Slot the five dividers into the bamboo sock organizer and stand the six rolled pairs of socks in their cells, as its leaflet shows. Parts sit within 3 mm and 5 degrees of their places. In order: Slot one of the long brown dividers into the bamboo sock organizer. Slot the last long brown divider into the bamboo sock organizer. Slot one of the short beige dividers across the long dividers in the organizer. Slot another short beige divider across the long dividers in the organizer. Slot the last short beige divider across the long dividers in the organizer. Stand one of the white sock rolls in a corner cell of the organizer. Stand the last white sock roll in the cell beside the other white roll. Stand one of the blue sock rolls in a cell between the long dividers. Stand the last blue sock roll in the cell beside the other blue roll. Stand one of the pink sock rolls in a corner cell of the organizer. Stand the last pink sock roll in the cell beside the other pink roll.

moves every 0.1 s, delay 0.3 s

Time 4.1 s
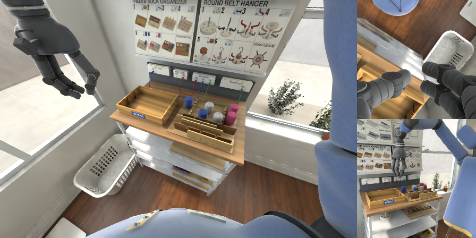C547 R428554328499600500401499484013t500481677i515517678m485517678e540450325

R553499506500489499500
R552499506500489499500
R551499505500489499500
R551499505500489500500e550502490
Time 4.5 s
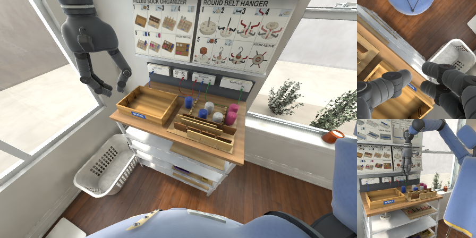C547 R452554331498600499405497468013t500481677i515517678m485517678e564449326

R551499506500489500500e550502487
R552499506499489499500e549504486
R551499505499489499500e547506485
R550499505500489499500e546506483
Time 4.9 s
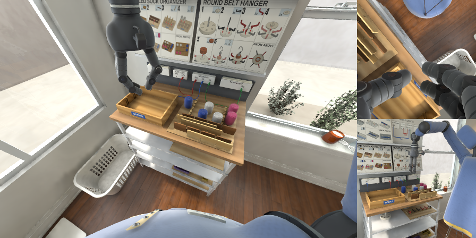C547 R474554334497600499412497452013t500481677i515517678m485517678e587450323

R551499506500489499500e546507481
R552499506500489499500e545508480
R552498506500489499500e544509479
R551499505500489499500e538501469
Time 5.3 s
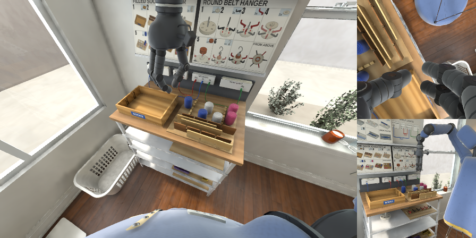C547 R497554337497600498421496438013t500481677i515517678m485517678e609452316

R551499505499489499500e534496463
R550498505500490499500e533502468
R550500506500490499500e534510474
R551504506500489499500e533514478
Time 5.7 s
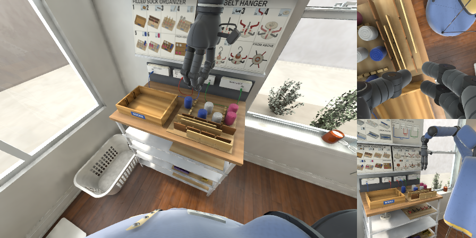C547 R521554340496600497433495426013t500481677i515517678m485517678e628455305

R550510506500489499500e532517482
R547518505500490499500e530520487
R540528505500491499500e527523493
R533536504500493498500e523525499
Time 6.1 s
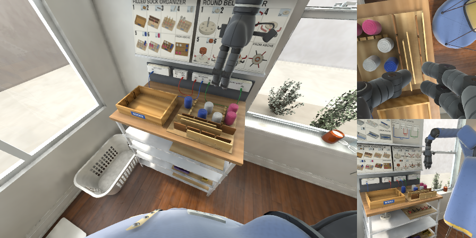C547 R543555343496600495446494416013t500481677i515517678m485517678e643459293

R524543503500495498500e519526505
R516547502501497499500e516526509
R508550500501498499500e512525515
R503552499e508525518
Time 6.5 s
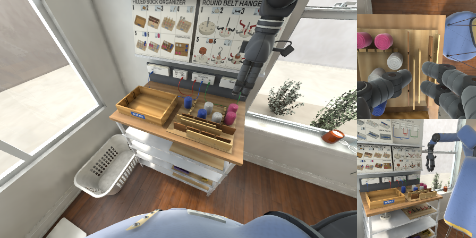C547 R561567346496600494458493409013t500481677i515517678m485517678e655469289

R499552500e506526520
R499549499e507529520
R499544499e508532520
R499537499e507527515
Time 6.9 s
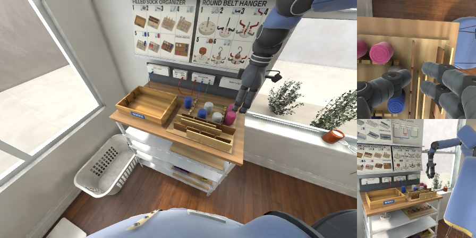C547 R566590347498600494462493408013t500481677i515517678m485517678e659479296

R499525499
R499514498
R499505498
hold
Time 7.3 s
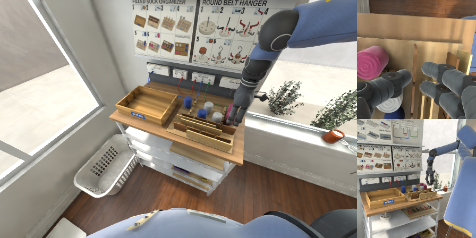C547 R567610346498600494461494408013t500481677i515517678m485517678e661490305

hold
hold
hold
R498498500
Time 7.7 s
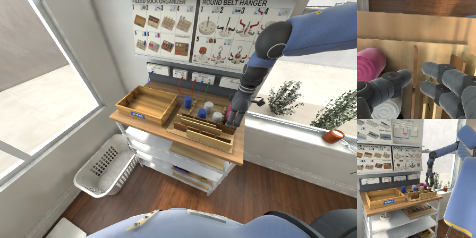C547 R567614346498600495461494408013t500481677i515517678m485517678e661492306

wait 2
R498500499
R498503499
R498507499
R498510499
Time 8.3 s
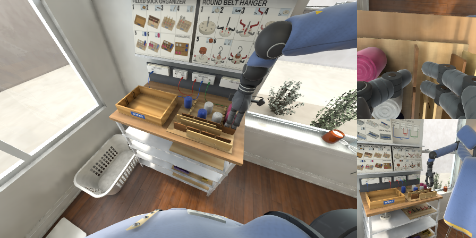C547 R566613347498600495461494408013t500481677i515517678m485517678e661492306

R498512499
R498512499
R498508499
R499503499
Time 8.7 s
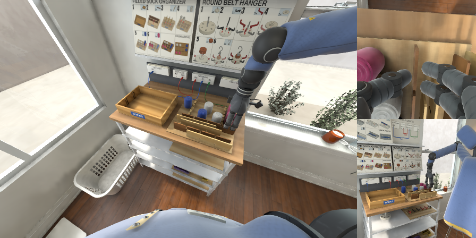C547 R566617347498600495461494408013t500481677i515517678m485517678e661494308

R499500499
hold
hold
Rt500505500i500495500m500495500
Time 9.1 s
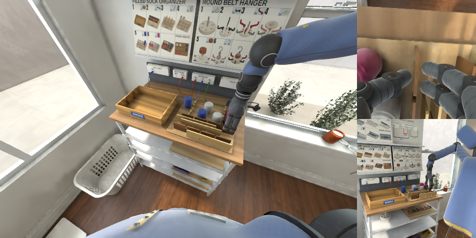C547 R566621347498600495461494408013t500481677i515517678m485517678e660496310

hold
Rt500505500i500495500m500495500
Rt500505500i500495500m500495500
Rt500501500i500495500m500495500
Rt500504498i500497498m500497498
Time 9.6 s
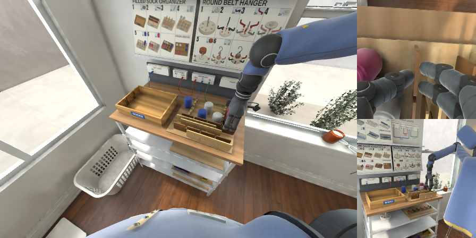C547 R566621347498600495461494408005t500486677i515513678m485513678e660496310

Rt500512495i500492496m500492496
Rt500519491i500488494m500488494
Rt500520490i500486493m500486493
Ri500485493m500485493
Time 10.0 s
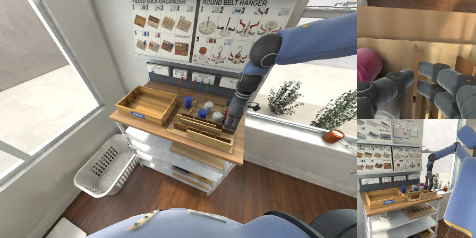C547 R566621347498600495461494408001t500487677i515510678m485510678e660496310

R499495499
R499490499e501495495
R499482499e502491491
R499474499e503490488
